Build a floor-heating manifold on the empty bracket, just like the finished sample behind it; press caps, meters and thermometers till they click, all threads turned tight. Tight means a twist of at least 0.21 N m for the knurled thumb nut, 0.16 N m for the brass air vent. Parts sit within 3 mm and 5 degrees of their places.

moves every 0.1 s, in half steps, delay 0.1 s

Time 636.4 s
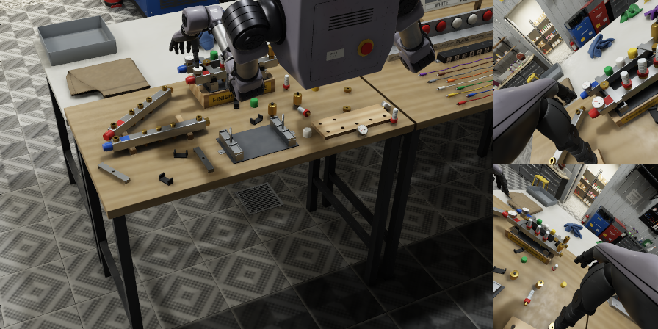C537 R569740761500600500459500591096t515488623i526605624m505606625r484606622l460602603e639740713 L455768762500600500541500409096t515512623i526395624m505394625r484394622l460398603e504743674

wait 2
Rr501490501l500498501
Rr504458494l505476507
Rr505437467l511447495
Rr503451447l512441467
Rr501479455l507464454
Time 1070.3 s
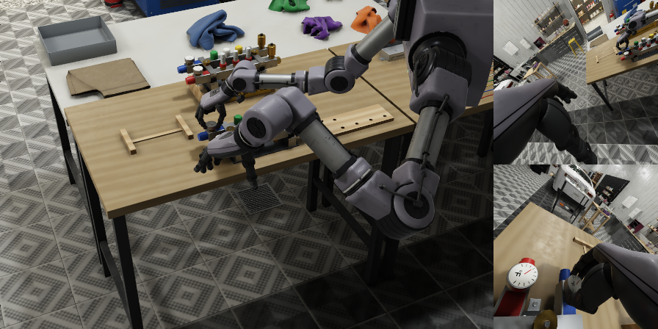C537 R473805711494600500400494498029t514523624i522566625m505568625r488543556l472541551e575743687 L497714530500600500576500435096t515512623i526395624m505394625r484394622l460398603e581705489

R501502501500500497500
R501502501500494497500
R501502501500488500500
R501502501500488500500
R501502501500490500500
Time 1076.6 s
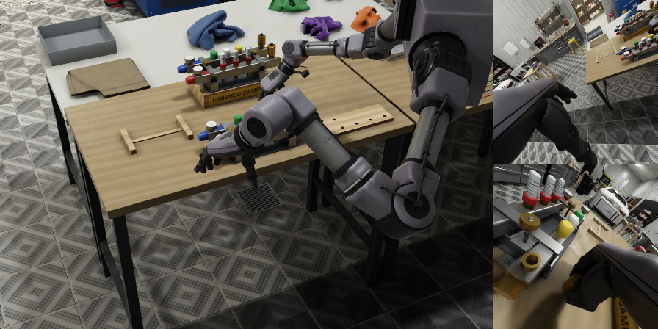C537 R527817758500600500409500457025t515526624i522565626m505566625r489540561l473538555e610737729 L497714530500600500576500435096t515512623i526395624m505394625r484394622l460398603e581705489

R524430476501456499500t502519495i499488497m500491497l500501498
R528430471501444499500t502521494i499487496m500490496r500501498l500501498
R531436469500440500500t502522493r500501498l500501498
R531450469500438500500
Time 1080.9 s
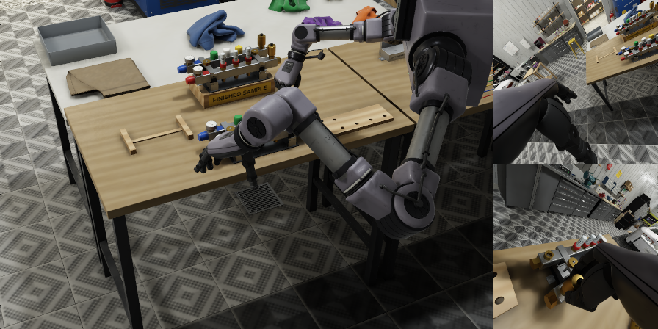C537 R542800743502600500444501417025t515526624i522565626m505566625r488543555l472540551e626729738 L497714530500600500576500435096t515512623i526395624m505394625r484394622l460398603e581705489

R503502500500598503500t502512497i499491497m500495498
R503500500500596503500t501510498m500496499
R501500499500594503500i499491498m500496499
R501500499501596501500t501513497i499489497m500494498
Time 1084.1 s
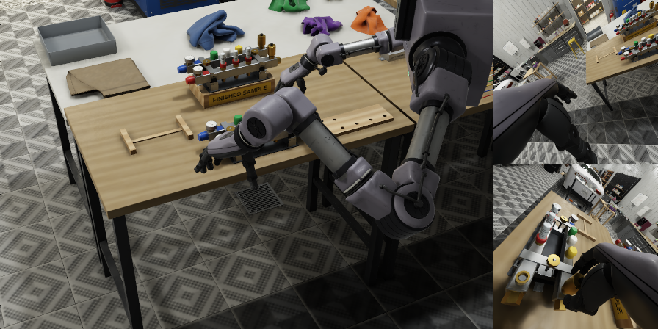C537 R543800742501600500400501491040t515519624i523574625m505574626r489540566l473537560e644730734 L497714530500600500576500435096t515512623i526395624m505394625r484394622l460398603e581705489

R500498503497404500500t500502500i500497500m500496499
R500496500497398500500t500506500i500495500m500494499
R499496499497394500500t500509500m500495500
R497498497497388500500t500504500i500495500m500499500
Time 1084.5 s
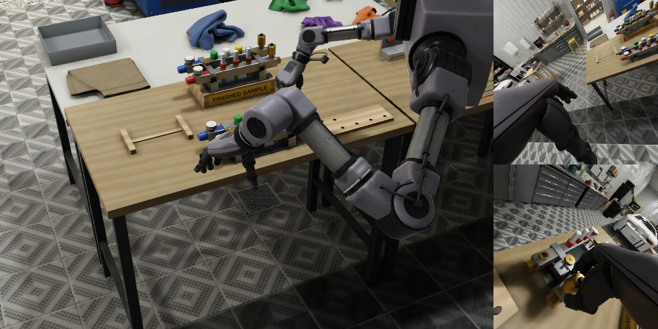C537 R543800743500600501438501422033t515523624i523571625m505570625r489540566l473537560e632727740 L497714530500600500576500435096t515512623i526395624m505394625r484394622l460398603e581705489

R499498499497410497500t500503500i500495500m500501500
R499498499497450497500t500501500i500499500m500499500
Rt501509498i500497499m500495499r500500498l500500499
Rt501517495i500494498m500491497r500500497l500500497
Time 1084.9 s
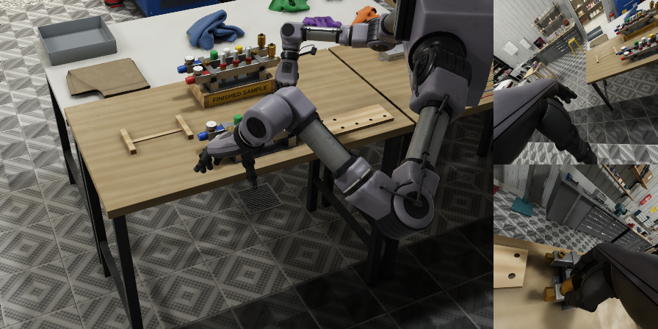C537 R543800743499600499484499401029t515525624i522568625m505569625r489540566l473537560e614733734 L497714530500600500576500435096t515512623i526395624m505394625r484394622l460398603e581705489

Rt502519495i499492498m500491497r500500497
R500500497501520499500t502517495r500500497l500500497
R500500497501562499500t502518495i499492498r500500497l500500498
R500500500500596500500t501517496r500500497l500500498
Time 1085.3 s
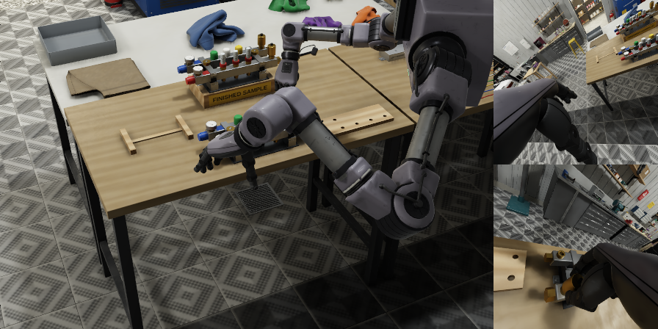C537 R543800743500600500474500403025t515527624i522566625m505567625r489540562l473537556e615733734 L497714530500600500576500435096t515512623i526395624m505394625r484394622l460398603e581705489

R500500500500610500500t501518495r500500497l500500498
R500500500501606501500t502519495m500491498r500501497l500501498
R500502500500600503500m500491497l500501498
R500500500500594503500r500501498l500501498
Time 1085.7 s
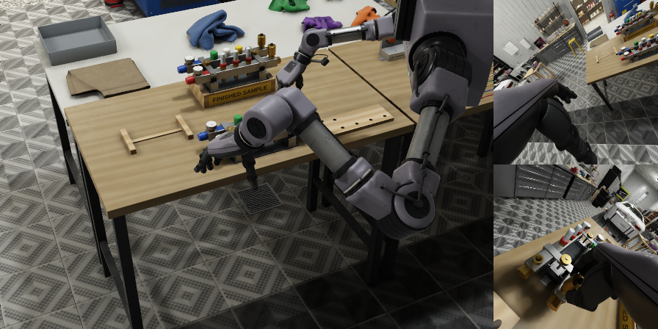C537 R543800743501600500415501448025t514527624i522566625m505567625r488541558l473538553e635726740 L497714530500600500576500435096t515512623i526395624m505394625r484394622l460398603e581705489

R499500499500596503500
R499500499501596501500
R500500500501600501500i499491498r500502499l500501499
R499500501503606500500
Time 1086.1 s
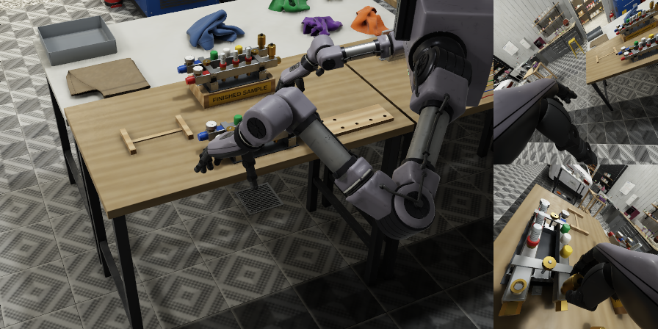C537 R542800742501600499401501514024t514528624i522567625m505567625r488541556l473539552e645732732 L497714530500600500576500435096t515512623i526395624m505394625r484394622l460398603e581705489

R499500501503610500500
R499500501503612500500
R500500503501612499500
R500500503501612499500
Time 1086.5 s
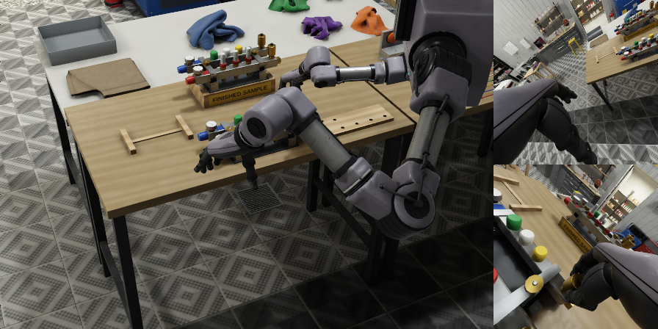C537 R542800742499600499440500580025t515528624i522567625m505567625r488543556l472540551e640748711 L497714530500600500576500435096t515512623i526395624m505394625r484394622l460398603e581705489

R501500501503610497500
R501500501501614496500t502517495i499492498m500492497l500501500
R501500501500612497500t501507498i500496499m500496499
R503500500500608497500t499500500i500501500m500501500l500499500
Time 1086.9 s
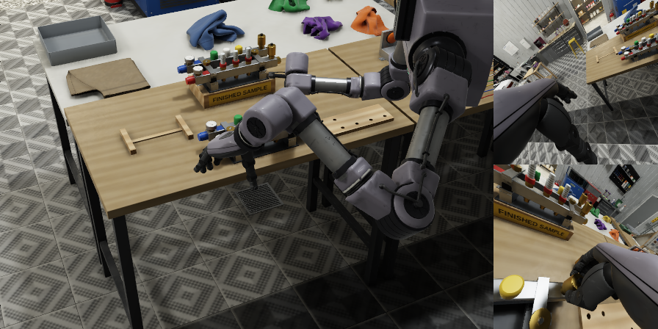C537 R542800743499600499506501600025t515527624i522567625m505567625r488543556l472540551e620755696 L497714530500600500576500435096t515512623i526395624m505394625r484394622l460398603e581705489

R503500500501548496500t500499500l500499500
R501500499500460497500i500501500m500501500
R504502499501426499500t500499500
R503500500503440500500t500499500i500502500m500502500
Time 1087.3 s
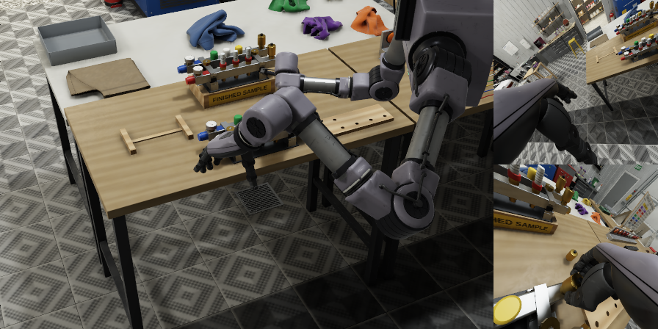C537 R542800743500600500528500596029t515525624i522569626m505569625r488543556l472539551e611755695 L497714530500600500576500435096t515512623i526395624m505394625r484394622l460398603e581705489

R497498500500458500500t500494500i501505500m500505500r500499502l500500501
R499500499499462501500i501505500r500499505l500499504
R500500500499462501500t500496500r500499505l500499504
R500500500500462500500t500499500i500501500r500499505l500499505
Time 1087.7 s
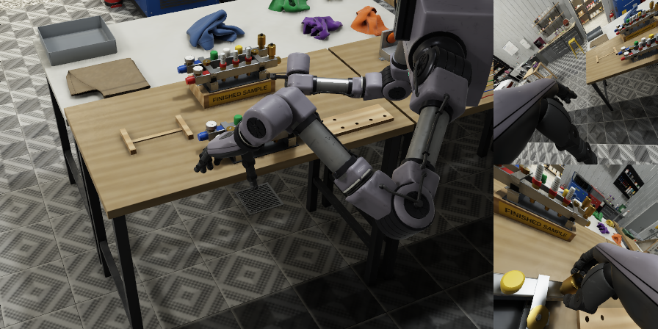C537 R542800743500600500497500600039t515520625i523574626m505573625r488542559l473539554e622755696 L497714530500600500576500435096t515512623i526395624m505394625r484394622l460398603e581705489

R500500500500442500500r500499505l500499505
R501500499499414501500r500499504
R504500501499396501500r500499503
R501498501499392501500
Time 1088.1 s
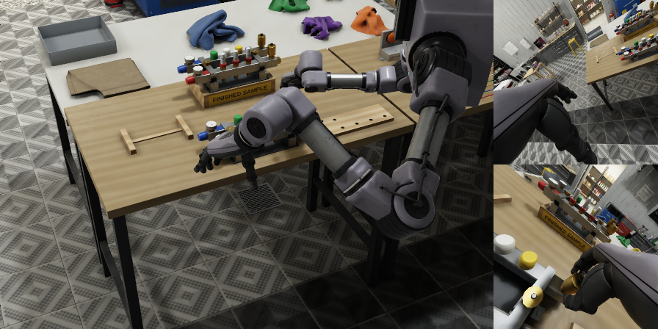C537 R542800742501600500449501586040t515519625i523574626m505574625r489541565l473537559e633753703 L497714530500600500576500435096t515512623i526395624m505394625r484394622l460398603e581705489

R500498500499388501500
R500498500499390501500
R500498500499398501500
R500498500497402503500
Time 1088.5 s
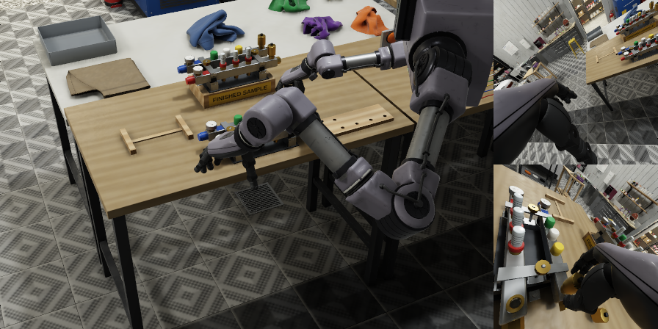C537 R542800742501600501403501525040t515519625i523574626m505574625r489540566l473537559e645739723 L497714530500600500576500435096t515512623i526395624m505394625r484394622l460398603e581705489

R501500501497406500500
R501498504497408500500
R499498501497406500500t500502500i500498500m500499500
R499496501497402500500t500505500i499494500m500495500
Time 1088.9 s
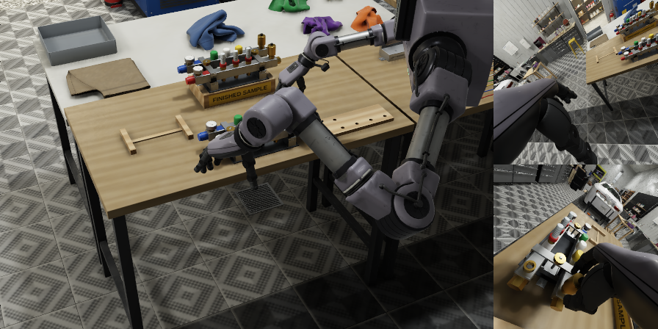C537 R543800743501600501409501458039t515520625i523574626m505574625r489540566l473537559e640727738 L497714530500600500576500435096t515512623i526395624m505394625r484394622l460398603e581705489

R499496499497396500500t500505500
R497496500497390500500t500505500i499494500m500495500
R499498499499394499500t500505500i500495500m500495500
R500498497499428499500t500500499i500498500m500499500
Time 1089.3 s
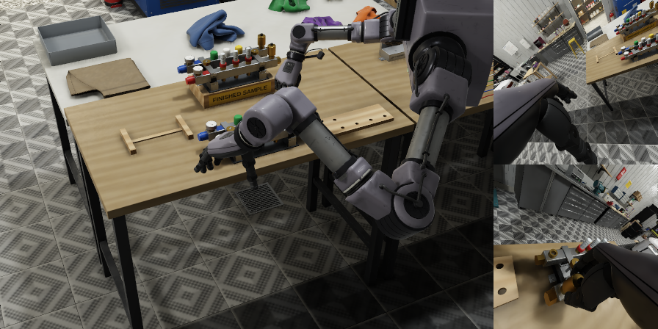C537 R543800743499600501454500411029t515525625i522569626m505569625r489540566l473537559e624730738 L497714530500600500576500435096t515512623i526395624m505394625r484394622l460398603e581705489

R501498499497472497500t500507498i500496499m500498499r500500499l500500499
Rt501516496i500493498m500495498r500500497l500500498
Rt502521494i499491497m500492496l500500497
R499500499501504499500r500500497
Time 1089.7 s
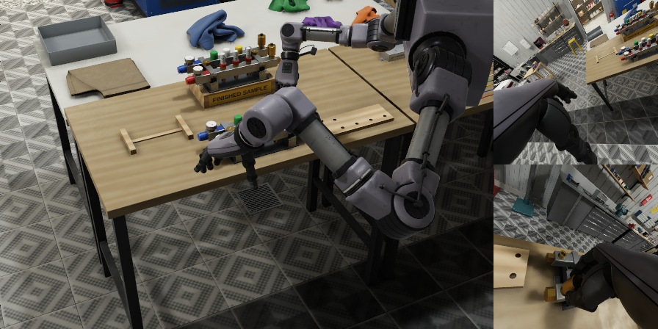C537 R543800743500600499484499401025t515526624i522566625m505567625r489540564l473538558e614733734 L497714530500600500576500435096t515512623i526395624m505394625r484394622l460398603e581705489

R499500499501540499500t502520494i499491497m500490496r500500497l500500498
R499500499500582500500m500491497l500500498
R500500500500604500500r500500497l500500498
R500500500500606500500l500501498
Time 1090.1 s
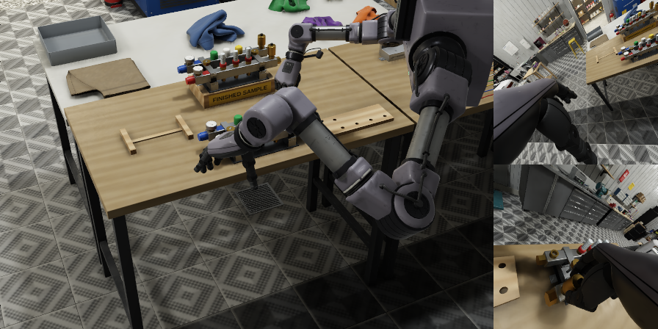C537 R543800743501600500448501415024t515527624i522566625m505567624r489540561l473538555e622731737 L497714530500600500576500435096t515512623i526395624m505394625r484394622l460398603e581705489

R500500500500580503500r500501497l500501498
R500500500500552503500
R500500500500536503500r500501498l500501498
R500500500501532501500
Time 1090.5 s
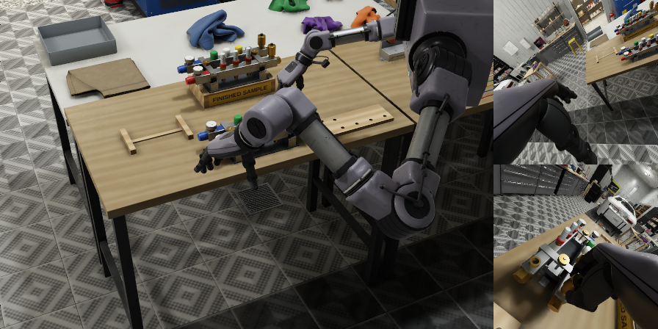C537 R543800742501600500412500452024t514527624i522566625m505567625r488541557l473538553e637725740 L497714530500600500576500435096t515512623i526395624m505394625r484394622l460398603e581705489

R499500501500530500500
R499500501500530500500r500502499l500501499
R500500500500532500500
R500500500501552501500
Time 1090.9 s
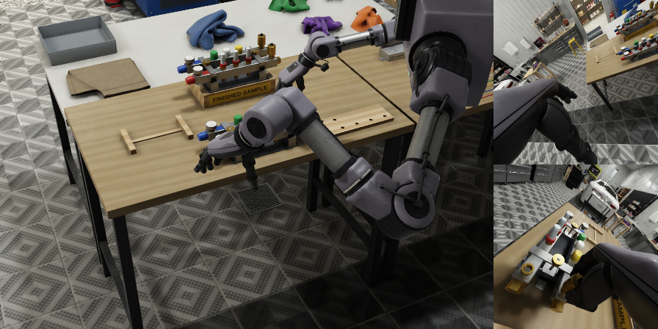C537 R543800742500600499404500473024t515527624i522566625m505567625r488543556l472540551e641727738 L497714530500600500576500435096t515512623i526395624m505394625r484394622l460398603e581705489

R500500500501576501500
R500500500500596500500
R499500501500606500500
R499500501501608499500
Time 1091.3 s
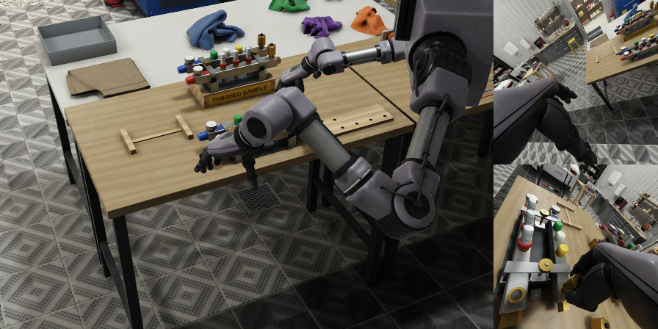C537 R542800742500600499404500529024t515527624i522566625m505567625r488543556l472540551e646735728 L497714530500600500576500435096t515512623i526395624m505394625r484394622l460398603e581705489

R500500503501610499500
R500500503501612499500
R501500501501610499500
R501500501503610497500
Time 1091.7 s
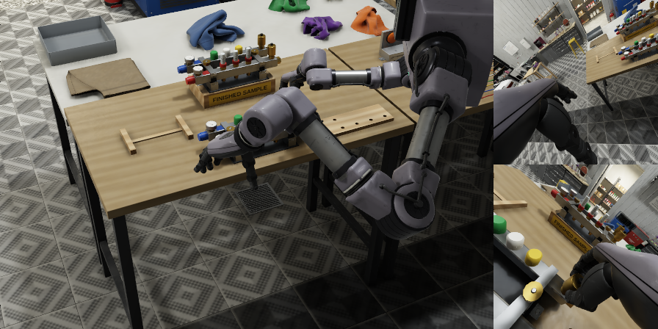C537 R542800742499600499453500588024t515527624i522566625m505567625r488543556l472540551e637751707 L497714530500600500576500435096t515512623i526395624m505394625r484394622l460398603e581705489

R501500501501612499500
R501500501500610497500t501510498i500495499m500495499
R503500500500608497500t499500500i500499500m500499500
R503500500500562497500t499500500i500501500m500501500
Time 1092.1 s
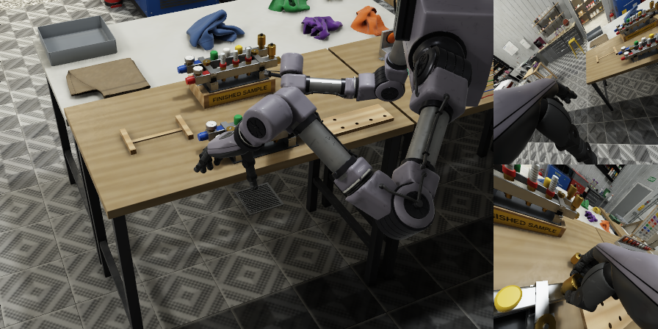C537 R542800743499600500532501595025t516527624i522567625m505567625r488543556l472540551e616755695 L497714530500600500576500435096t515512623i526395624m505394625r484394622l460398603e581705489

R503500500500478497500t500499500
R504502499499414499500i500501500m500501500
R503500497500392500500t500499500i500501500
R500498500501386501500t500496500i500505500m500505500
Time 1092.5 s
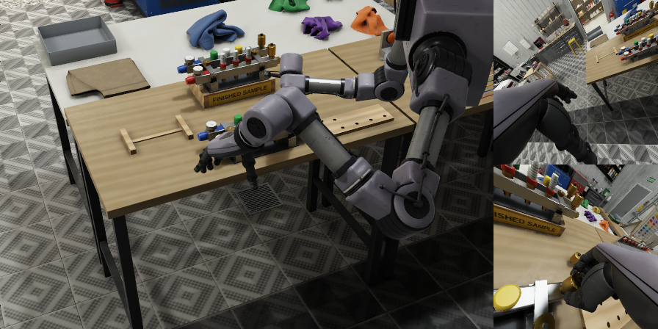C537 R542800743500600499522500597029t516525624i522569625m505568625r488543556l472540551e615755695 L497714530500600500576500435096t515512623i526395624m505394625r484394622l460398603e581705489

R499498499500388503500t500495500i501506500r500498504l500499504
R500498500499386501500i500504500r500499505l501497505
R500498500499386501500r500499505l501498506
R499498499500386503500m500501500r500499505l500499505
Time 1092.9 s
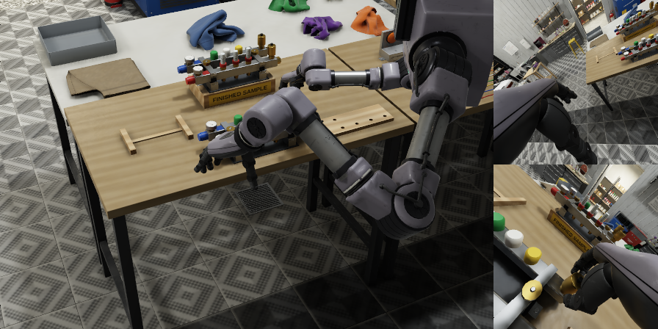C537 R542800743501600500437501578039t515520624i523574626m505573625r488542560l473538555e636751706 L497714530500600500576500435096t515512623i526395624m505394625r484394622l460398603e581705489

R500498497497388503500r500499505
R500496497497392503500r500499504
R500496500497398503500r500499502l500500501
R501498501499406501500
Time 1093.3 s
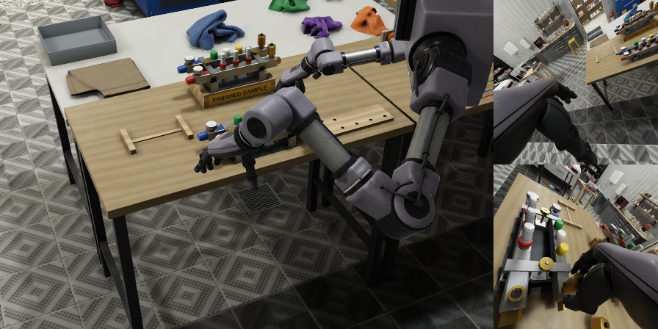C537 R543800743501600500401501511039t515520624i523574625m505574625r489541565l473538559e645736727 L497714530500600500576500435096t515512623i526395624m505394625r484394622l460398603e581705489

R500498500499406501500
R499496501499408501500i500499500
R497494500497402500500t500504500i500495500m500496500
R497494500497394500500t500505500m500495500
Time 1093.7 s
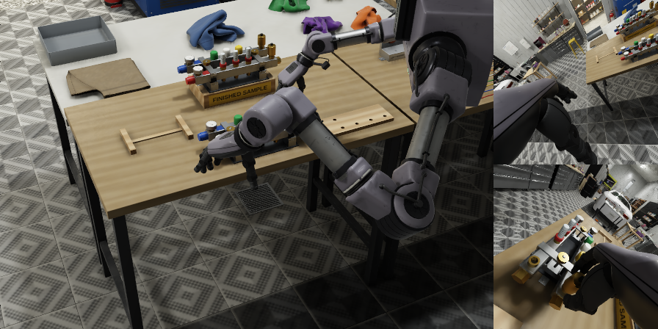C537 R543801743501600501415502447039t515520624i523574625m505574625r489540566l473537560e638726739 L497714530500600500576500435096t515512623i526395624m505394625r484394622l460398603e581705489

R496494499496390501500i499494500
R497498497496388501500t499504500i499494500
R497498497497420500500t499504500i500499500m500501500
R499496499499462499500
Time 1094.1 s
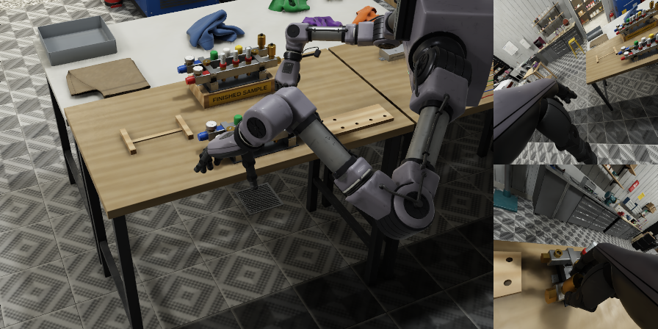C537 R543800743500600500476500403029t515525624i522567626m505569625r489540566l473537560e619732736 L497714530500600500576500435096t515512623i526395624m505394625r484394622l460398603e581705489

R500498500t500506499i500496499m500497499
Rt501512497i499491498m500493498r500500497l500500498
Rt502519494i499488497m500490497
Ri499490497r500500497l500500497
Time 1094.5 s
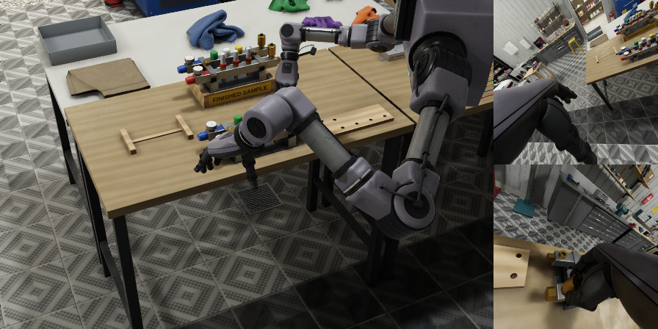C537 R543800743501600500484500401026t515526624i522566625m505568625r489540565l473537559e613734734 L497714530500600500576500435096t515512623i526395624m505394625r484394622l460398603e581705489

R499498499501512501500t502520494i499489497m500492498r500500497
R499500499501552501500l500500498
R499500499500592500500r500500497l500500498
R499500501500606500500r500501497l500500498
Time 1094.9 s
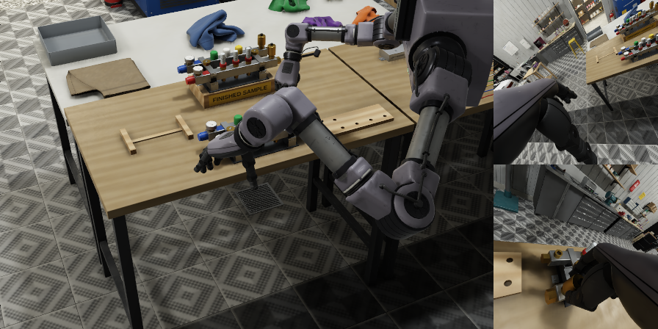C537 R543800743501600500460501408024t515527624i522565625m505567625r489540561l473538556e618732736 L497714530500600500576500435096t515512623i526395624m505394625r484394622l460398603e581705489

R499500501501608501500
R499500501500604503500r500501498l500501498
R500500500500596503500
R499500501501594501500
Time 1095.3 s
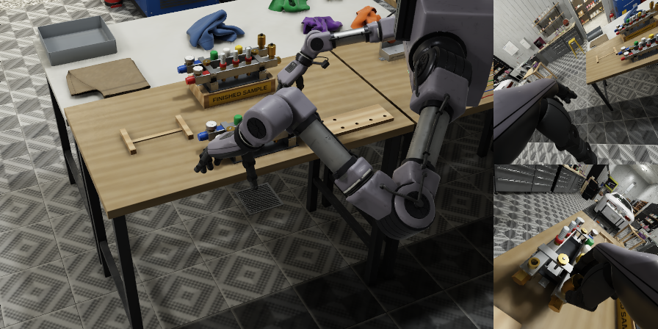C537 R543800742501600499408501460024t515527624i522565625m505567625r488541557l473538553e637726740 L497714530500600500576500435096t515512623i526395624m505394625r484394622l460398603e581705489

R499500501501594501500m500492497r500501499l500501498
R499500501501600501500
R500500503503604500500
R500500503503610500500
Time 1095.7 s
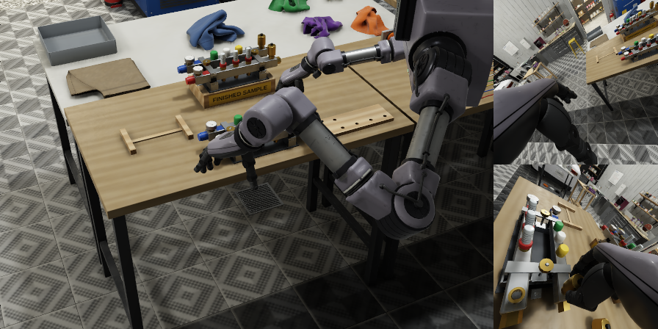C537 R542800742500600498404501529024t515527624i522565625m505567625r488542556l472539551e645735728 L497714530500600500576500435096t515512623i526395624m505394625r484394622l460398603e581705489

R500500503504610499500
R503500503503610497500
R503500503503612497500
R503500503501612499500
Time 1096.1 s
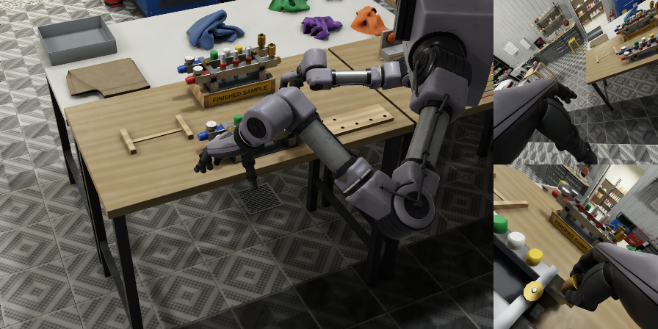C537 R542800742499600499454500589024t515527624i522566626m505567625r488542556l472539551e637750707 L497714530500600500576500435096t515512623i526395624m505394625r484394622l460398603e581705489

R504500501500610497500
R504500501500610497500t501510498i500494499m500496499
R503500500501608496500t499500500i500499500m500500501
Ri500501500m500501500
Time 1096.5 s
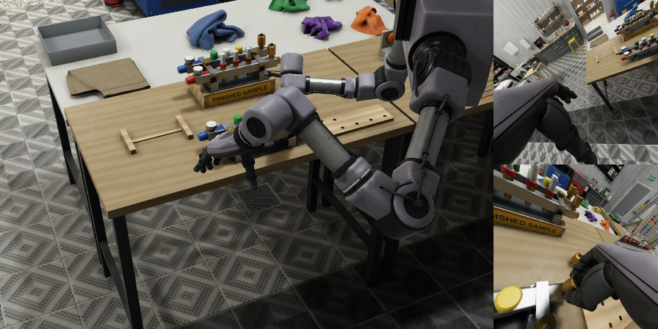C537 R542800743498600500532501595025t516527624i522566626m505567625r488542556l472539551e616755695 L497714530500600500576500435096t515512623i526395624m505394625r484394622l460398603e581705489

R501500499500478497500t499500500
R504502499499414499500t500499499i500501499m500501499
R504500499500390500500t500499500
R500498500500388500500t500495500i500504500m500505500
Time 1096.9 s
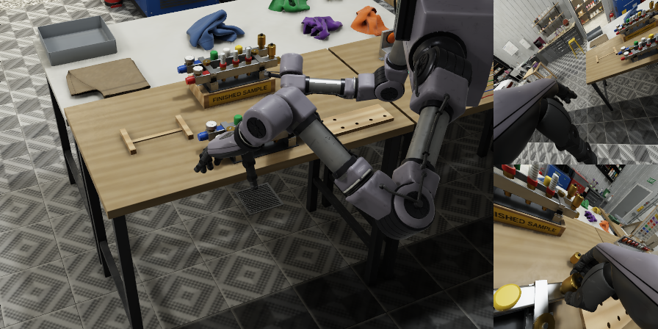C537 R542800743500600500513500599029t515525624i522569625m505569625r488542556l472539551e615755695 L497714530500600500576500435096t515512623i526395624m505394625r484394622l460398603e581705489

R499498499500386500500t501494500i501507500m500505500r500499505l500499504
R499498499500388503500t500496500
R501498499499388504500i500502500r500499505l500499505
R501498499497386503500r500499505l500499505
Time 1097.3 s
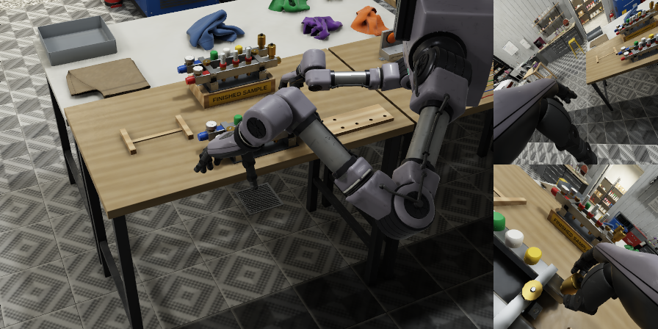C537 R542801743501600500445500584040t515519624i523575625m505574625r488541560l473538554e636751705 L497714530500600500576500435096t515512623i526395624m505394625r484394622l460398603e581705489

R499498499499388501500r500499504
R499496499499392501500
R500496500497400503500r500500501l500500501
R501496501497404503500r500500501
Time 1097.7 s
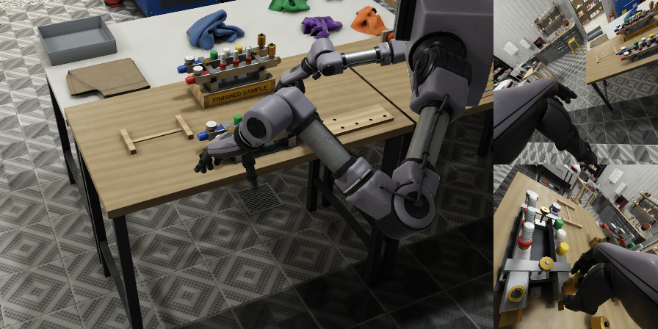C537 R543801742502600501401502511040t515519624i523574625m505574625r489540565l473537559e645737726 L497714530500600500576500435096t515512623i526395624m505394625r484394622l460398603e581705489

R499496501499408501500
R497496500499406501500t500501500i500499500
R497496500497400500500t500504500i500495500m500497501
R497496500496394501500t500505500m500493501
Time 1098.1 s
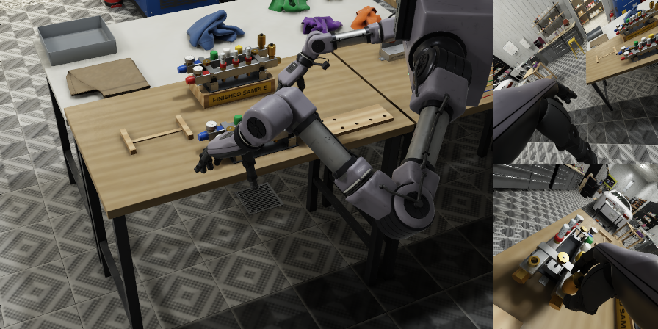C537 R543801743501600501411502454040t515519624i523574625m505574625r489540566l473537559e638726739 L497714530500600500576500435096t515512623i526395624m505394625r484394622l460398603e581705489

R497496497496388501500t500505500i499495500m500495500
R497496497499388501500t500504500i499494500m500499500
R497496497497420500500t500504500
R499496499499462499500t500502500i500499500m500499500
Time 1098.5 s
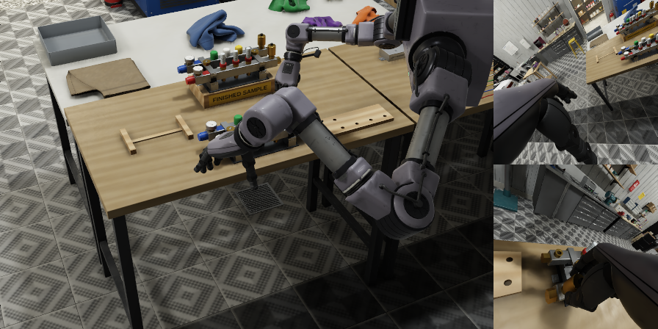C537 R543800743500600500476500403029t515525624i522567626m505570626r489540566l473537559e619732736 L497714530500600500576500435096t515512623i526395624m505394625r484394622l460398603e581705489

Rt501509498i500497499m500495499r500500499l500500499
Rt501516496i499493498m500491497r500500497l500500497
Rt502520494i499490497m500490496
Rr500500497l500500497
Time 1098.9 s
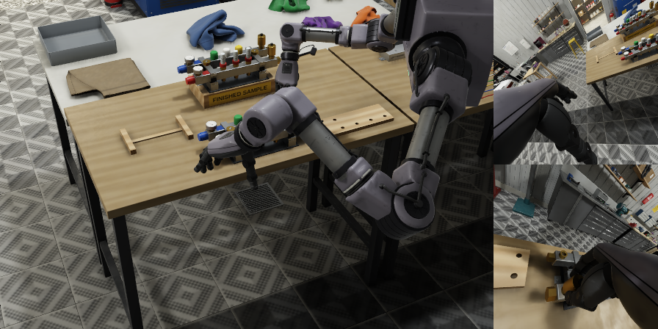C537 R543800743501600500484500401025t515527624i522565625m505567625r489540564l473537557e613734734 L497714530500600500576500435096t515512623i526395624m505394625r484394622l460398603e581705489

R497498500500512500500t502524492i499488496m500489496r500500497l500500498
R497500500500552500500t502525492m500488496l500500498
R497500500501592501500r500500497l500500498
R497500500501608501500t502524492l500501498
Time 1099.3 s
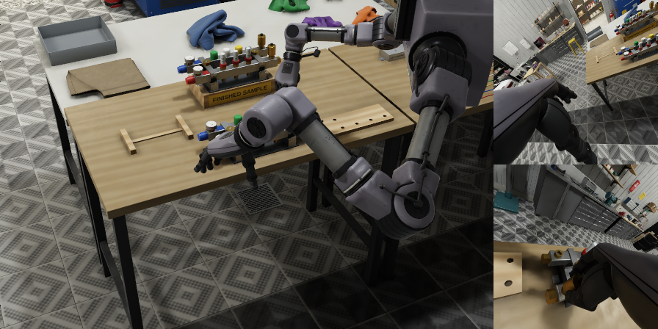C537 R543800743501600500460501408024t515527624i522565625m505567625r489540561l473537555e618732735 L497714530500600500576500435096t515512623i526395624m505394625r484394622l460398603e581705489

R499500501500606503500t502522493m500489496r500501497l500501498
R499500501500600503500t502521493i499489497l500501498
R499500501500594503500t502520494i499490498m500490497r500501498
R499500501501594501500r500501498l500501499
